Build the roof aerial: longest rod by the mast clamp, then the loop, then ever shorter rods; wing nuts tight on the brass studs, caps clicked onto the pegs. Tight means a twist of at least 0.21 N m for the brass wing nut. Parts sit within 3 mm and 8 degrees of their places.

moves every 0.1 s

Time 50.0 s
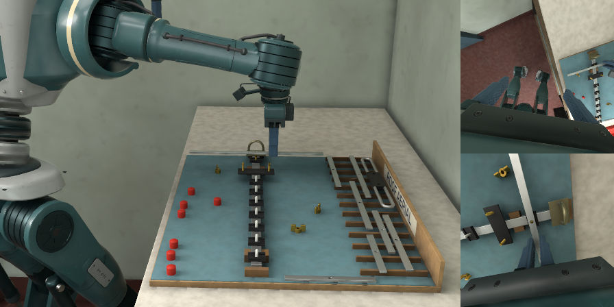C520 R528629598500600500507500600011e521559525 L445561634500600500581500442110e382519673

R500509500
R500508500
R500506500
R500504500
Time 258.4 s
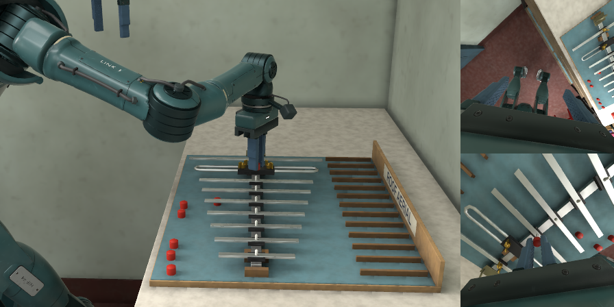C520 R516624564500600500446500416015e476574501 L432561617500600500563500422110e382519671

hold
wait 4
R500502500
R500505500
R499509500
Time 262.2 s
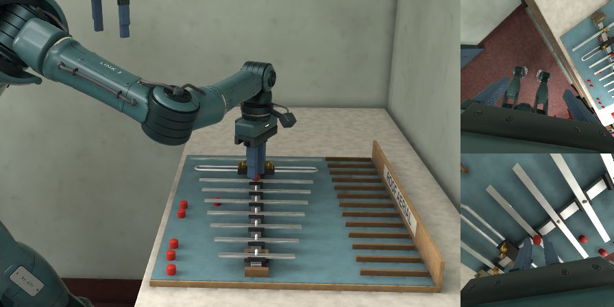C520 R516628564500600500449500414023e475575501 L432561617500600500563500422110e382519671

R494491494500481500500
R491493492500474500500
R488497491500468501500
R488499489500464501500
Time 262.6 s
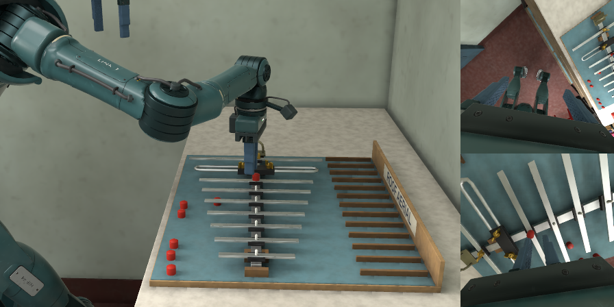C520 R512625561500600500482500402023e475573496 L432561617500600500563500422110e382519671

R487500489500463500500
R487500489500463500500
R487501489500463500500
R488501489500463500500
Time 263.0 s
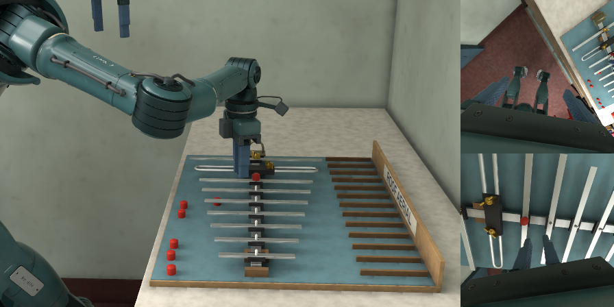C520 R507625556500600500535500406023e473569490 L432561617500600500563500422110e382519671

R487500489500463500500
R487500490500463501500
R487501490500463501500
R487503489500463500500
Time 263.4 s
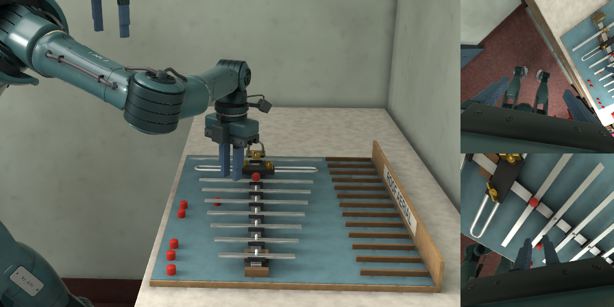C520 R502625553500600500573500432023e471565485 L432561617500600500563500422110e382519671

R487505488500463500500
R486507488500465500500
R489508491500471500500
R491508493500478500500
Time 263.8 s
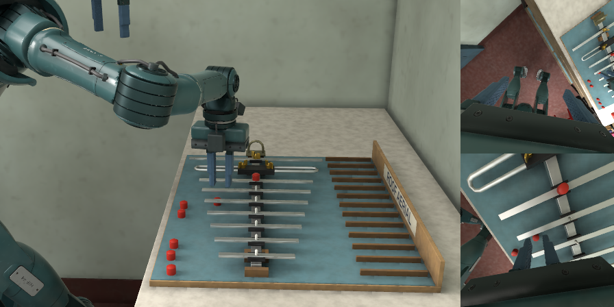C520 R496628548501600500598499481023e468562480 L432561617500600500563500422110e382519671

R495506495500487501500
R497504498500494500500
R499502499500498500500
R500501500
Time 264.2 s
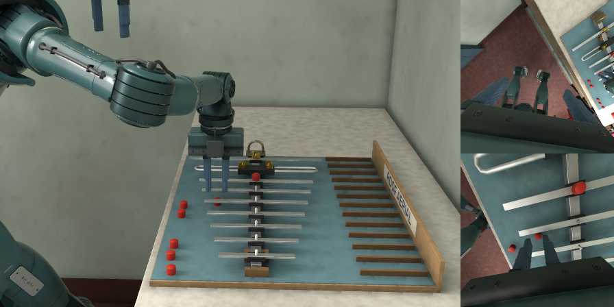C520 R495630546500600500600500494023e467561478 L432561617500600500563500422110e382519671

hold
hold
hold
R500502500
R500505500
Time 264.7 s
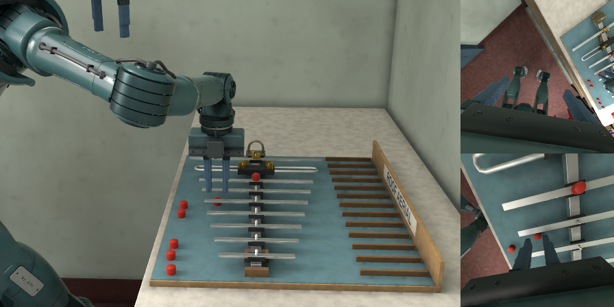C520 R495630546500600500600500494023e467561479 L432561617500600500563500422110e382519671

R501509500
R501512500
R500513499
R500511499
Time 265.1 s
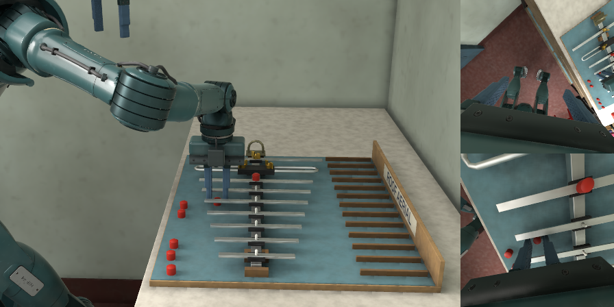C520 R495634546500600500600500494023e467563479 L432561617500600500563500422110e382519671

R500508500
R500505500
R500503500
hold
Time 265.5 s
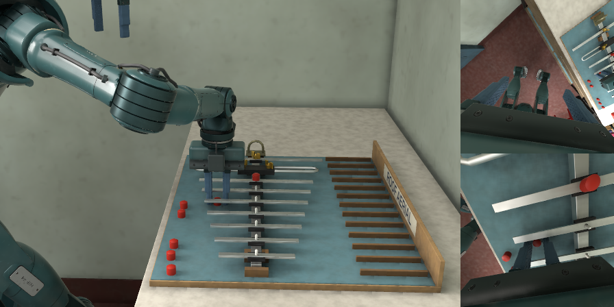C520 R495637546500600500600500494023e467564480 L432561617500600500563500422110e382519671

hold
R500499500500500500477
hold
hold
hold
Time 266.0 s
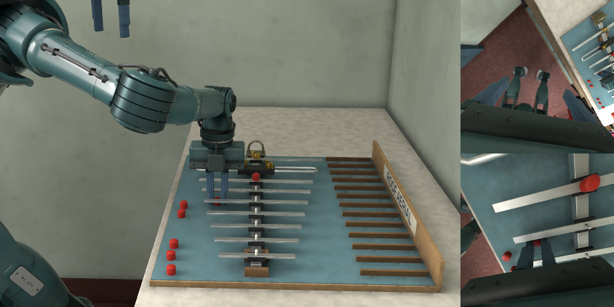C520 R495637546500600500600500494015e467564480 L432561617500600500563500422110e382519671

hold
hold
R500498500
R500494500
R501488501500501500500
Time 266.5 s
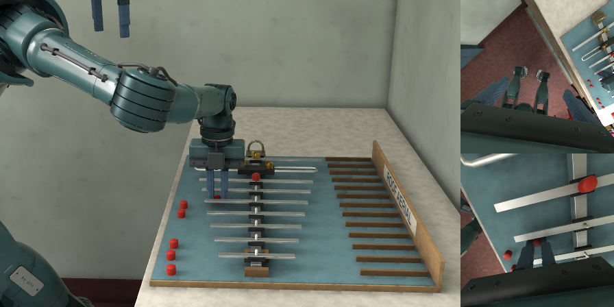C520 R495636546500600500600500494014e467563479 L432561617500600500563500422110e382519671

R502483501500503500500
R505479501500508500500
R509477501500514500500
R515478503500522500500
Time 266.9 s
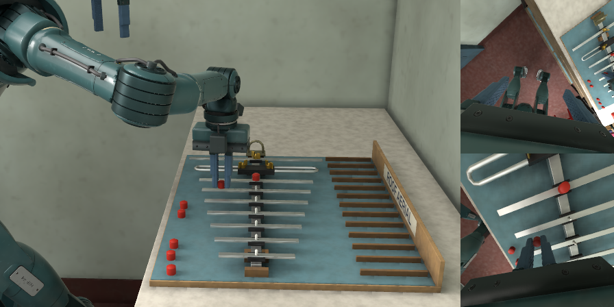C520 R498626547500600500598500479014e468561479 L432561617500600500563500422110e382519671

R518483504500528501500
R521489504500533500500
R522494504500535500500
R523498505500535500500
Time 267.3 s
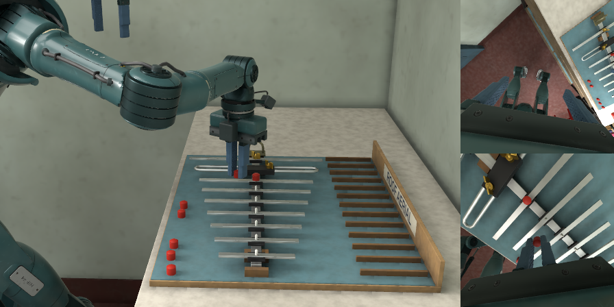C520 R507622548500600500577500436014e470563483 L432561617500600500563500422110e382519671

R523502505500534500500
R520504504499529499500
R516504503499523499500
R511503503500515500500
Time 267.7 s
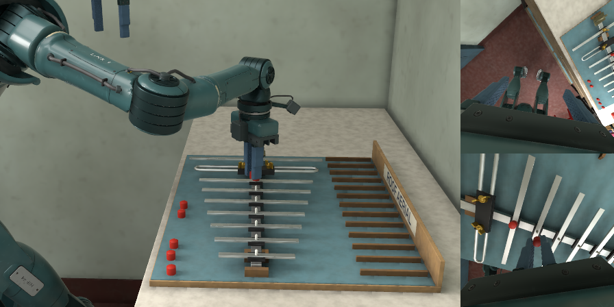C520 R514623550500600500547500412014e472567488 L432561617500600500563500422110e382519671

R507502501500509500500
hold
R501501500500501499500
hold
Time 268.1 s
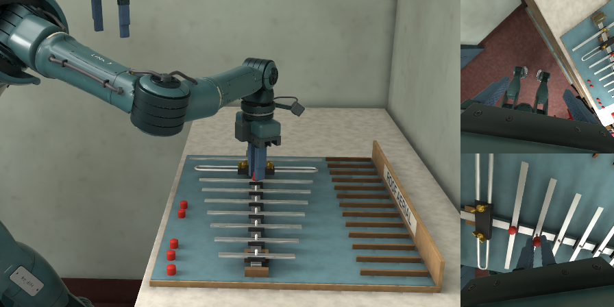C520 R515624550500600500542500409014e473568489 L432561617500600500563500422110e382519671

hold
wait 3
R499502500
R499504500
R499508500
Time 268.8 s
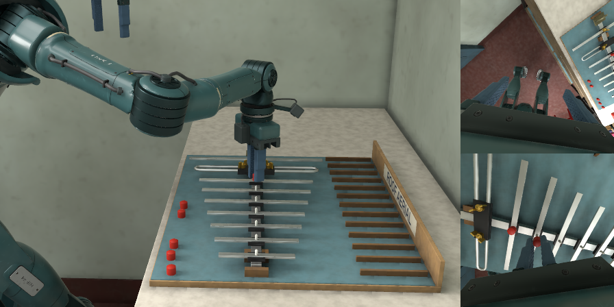C520 R515625550500600500542500409014e472568489 L432561617500600500563500422110e382519671

R499510500e500500500
R499511500
R500510500
R500510500
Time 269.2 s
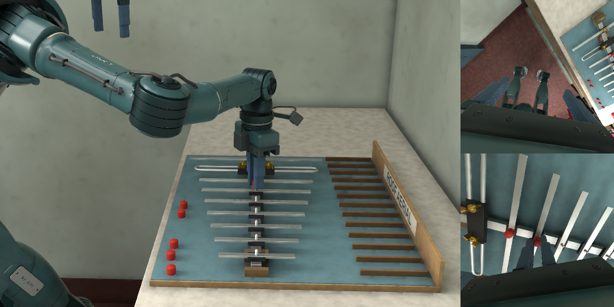C520 R515629550500600500542500409014e472569489 L432561617500600500563500422110e382519671

R499510500
R499508500
R499508500
R499508500
R499507500
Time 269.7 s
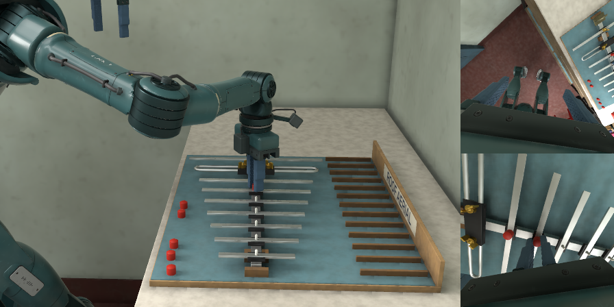C520 R515630550501600500542500409014e472569489 L431561617500600500563500422110e382519671

R499503500
R499499500
R499498500
hold
hold
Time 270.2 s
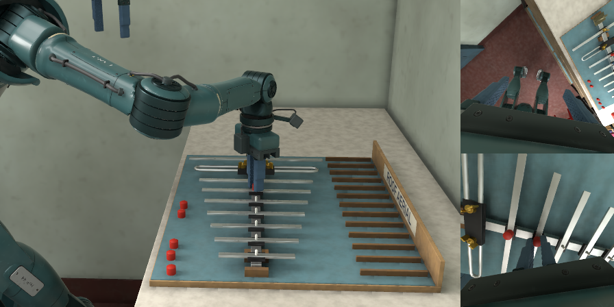C520 R515630550501600500542500409014e472569489 L432561617500600500563500422110e382519671

R500499500
hold
hold
hold
R500500500
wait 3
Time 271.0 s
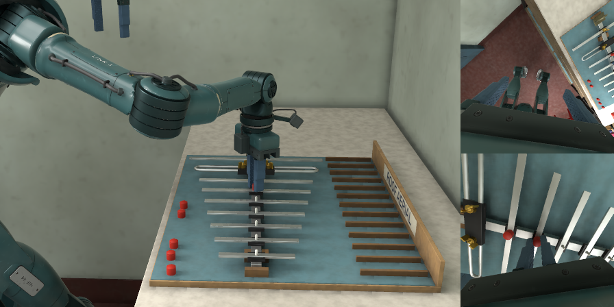C520 R515630550500600500542500409014e472569489 L432561617500600500563500422110e382519671

R500500500500500500510
R500500500500500500508
hold
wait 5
R499500500
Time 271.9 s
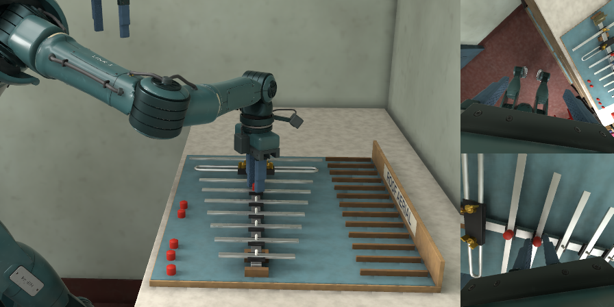C520 R515630550500600500542500409022e472569489 L432561617500600500563500422110e382519671

hold
hold
hold
R500496500
R499491499
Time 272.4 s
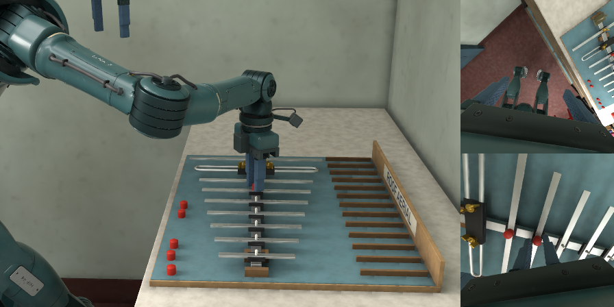C520 R515629550500600500542500409022e472569489 L432561617500600500563500422110e382519671

R494487498
R486486497
R473488495
R462491492
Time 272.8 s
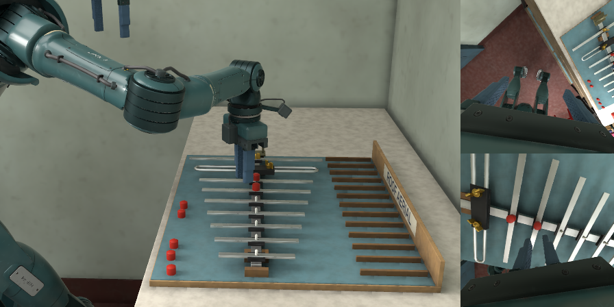C520 R507624548501600500542500409022e471565485 L432561617500600500563500422110e382519671

R452496489500499501500
R447501488
R448507489500499501500
R454511490
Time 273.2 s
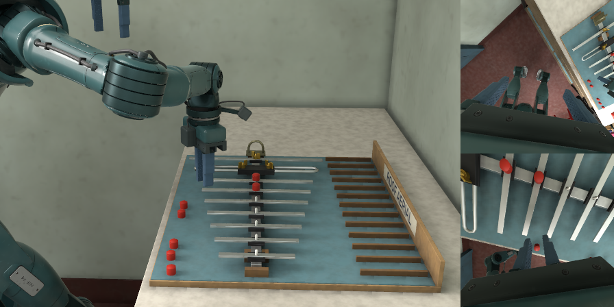C520 R486625544500600500544500410022e465557475 L432561617500600500563500422110e382519671

R465514492
R476515495
R487511498
R495507499
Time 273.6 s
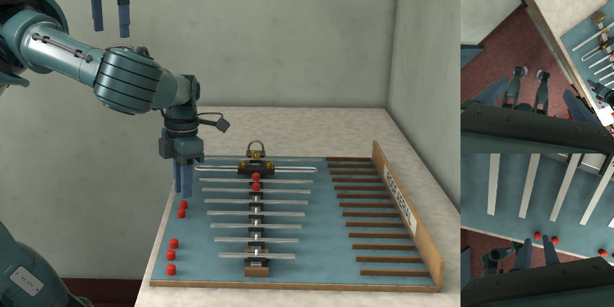C520 R477630542500600500544500410022e463554472 L432561617500600500563500422110e382519671

R499503500
hold
R500500500
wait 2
R501502500
R501504500
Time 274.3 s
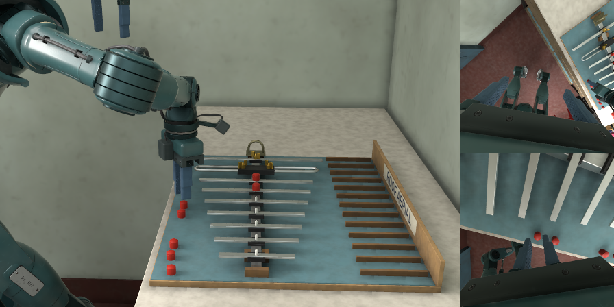C520 R477631542500600500544500410022e463555472 L432561617500600500563500422110e382519671

R500508499
R500510499
R500511500
R500510500
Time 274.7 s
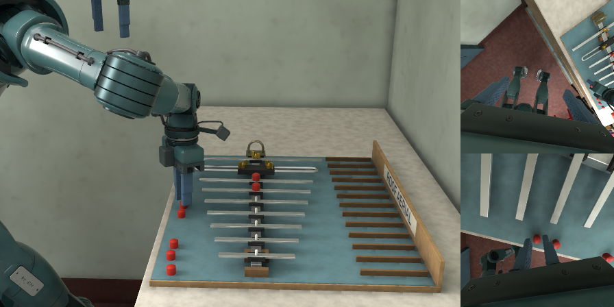C520 R478634542500600500544500410022e463556473 L432561617500600500563500422110e382519671

R500507500
R501504500
hold
R500501500
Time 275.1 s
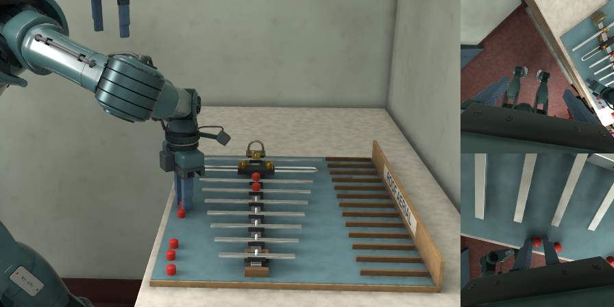C520 R478637542500600500544500410022e463557473 L432561617500600500563500422110e382519671

R499500500500499500477
hold
R500500500500500500500
hold
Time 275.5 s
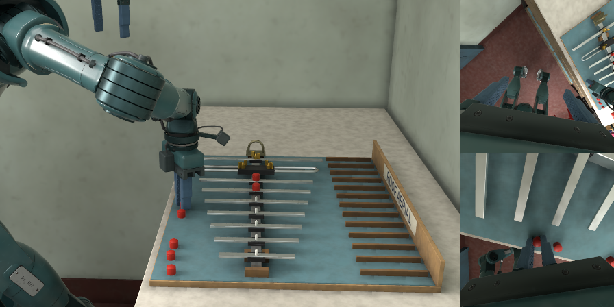C520 R477637542500600500545500410015e463557473 L432561617500600500563500422110e382519671

hold
hold
R500497500
R501493500
R505487499
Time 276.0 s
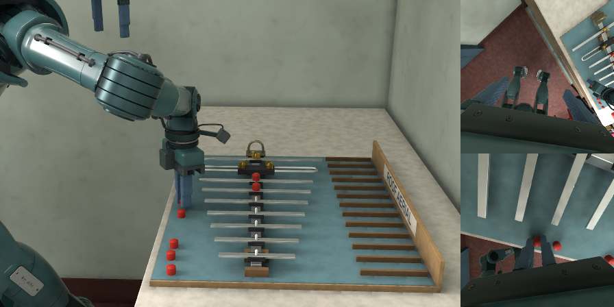C520 R478636542500600500544500410015e463557473 L432561617500600500563500422110e382519671

R511481498
R521476497
R530474496
R539478494
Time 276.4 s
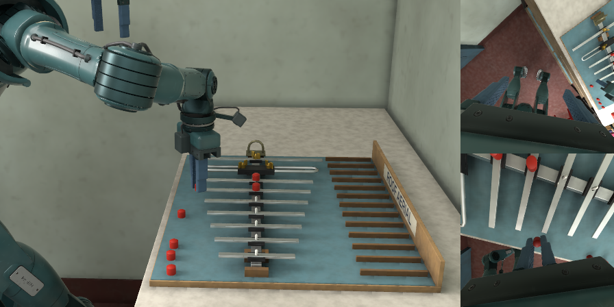C520 R487625541500600500544500410015e463553472 L432561617500600500563500422110e382519671

R545485493
R548494493500501500500
R547500494
R540503494
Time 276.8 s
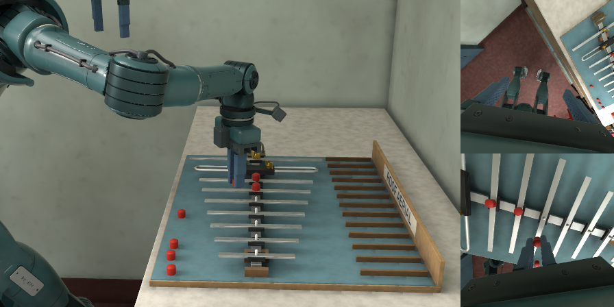C520 R507623538499600500543501410015e466557476 L432561617500600500563500422110e382519671

R531504495
R520504497
R511503499
hold
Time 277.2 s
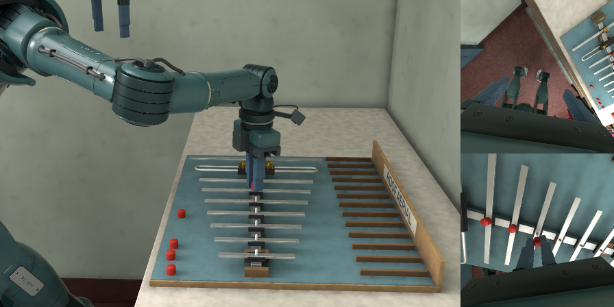C520 R514624536500600500543500410015e468560479 L432561617500600500563500422110e382519671

hold
R500500500
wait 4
R500502500
R501505500
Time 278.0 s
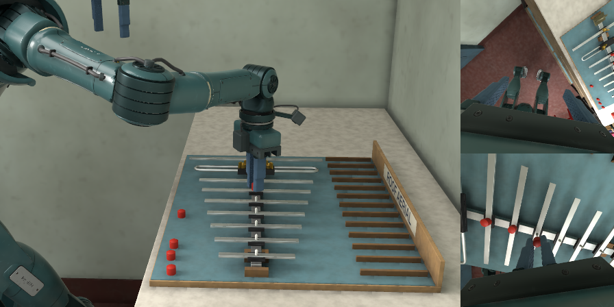C520 R514624536500600500543500410015e468561479 L432561617500600500563500422110e382519671

R501508500
R501510501
R500511500
R500510500
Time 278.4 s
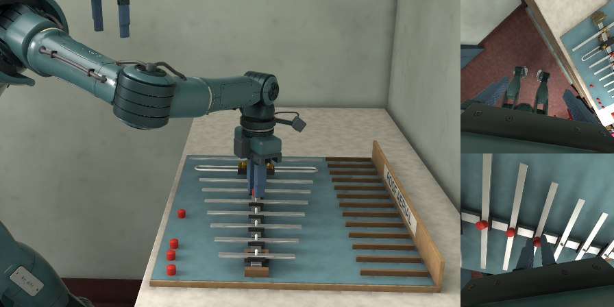C520 R514628537500600500543500410015e468562480 L432561617500600500563500422110e382519671

R500510500
R500509500
R500508500
R500508500
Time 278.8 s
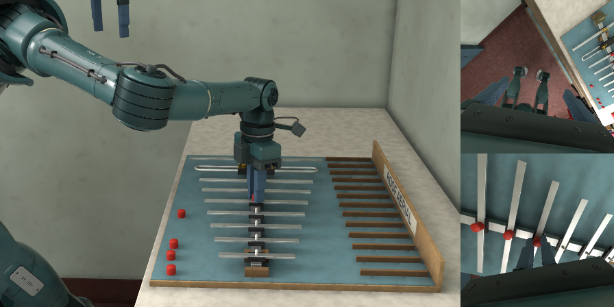C520 R515630537500600500543500410015e468563480 L432561617500600500563500422110e382519671

hold
hold
R500504500
R500500500
R500499500
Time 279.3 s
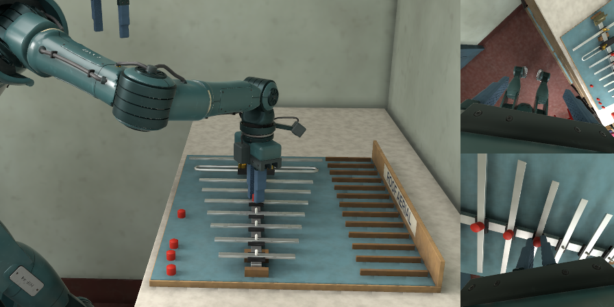C520 R515630537500600500543500410015e468563480 L432561617500600500563500422110e382519671

hold
hold
R500499500500500500510
R500499500500500500508
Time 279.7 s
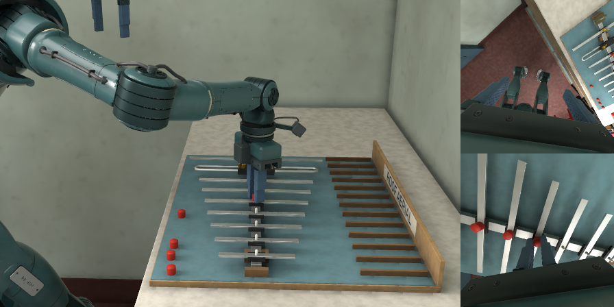C520 R515630537500600500543500410019e468563480 L432561617500600500563500422110e382519671

hold
hold
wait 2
R500497500
R499493500
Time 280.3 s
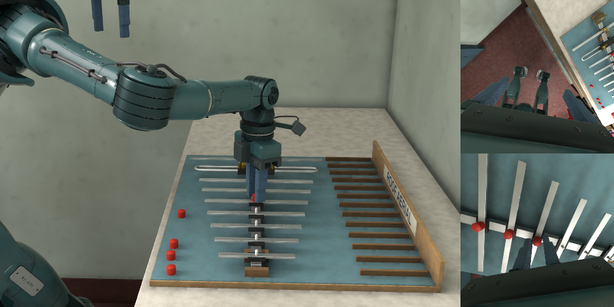C520 R515629536500600500543500410023e468563480 L432561617500600500563500422110e382519671

R494488499
R486486498
R473488496
R461492495
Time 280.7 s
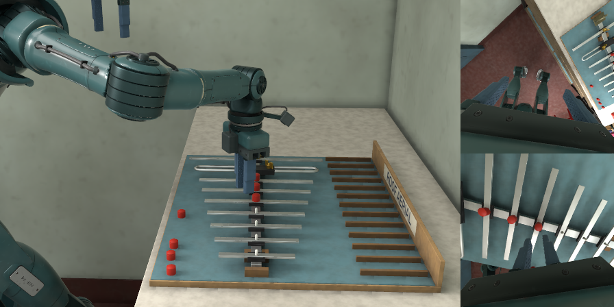C520 R507624536500600500543500410023e466558476 L432561617500600500563500422110e382519671

R451496493
R446501493
R448506493
R454511494500499501500
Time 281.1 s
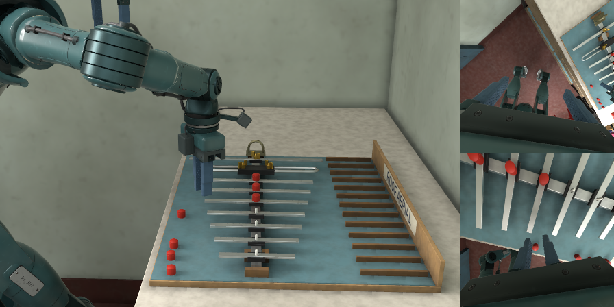C520 R486625533500600500544499410023e460545469 L432561617500600500563500422110e382519671

R465514496
R476514497
R487511498
R495507500
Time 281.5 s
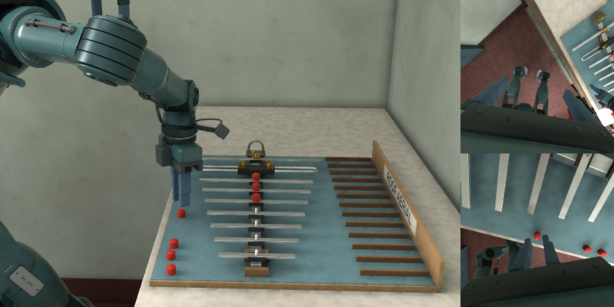C520 R477630532500600500544500410023e458542468 L432561617500600500563500422110e382519671

hold
R500501500
hold
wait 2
R501502499
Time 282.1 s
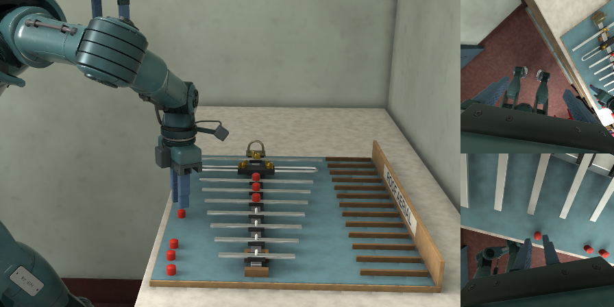C520 R477631532500600500544500410023e459543468 L432561617500600500563500422110e382519671

R501504499
R501507499
R500510500
R500511500
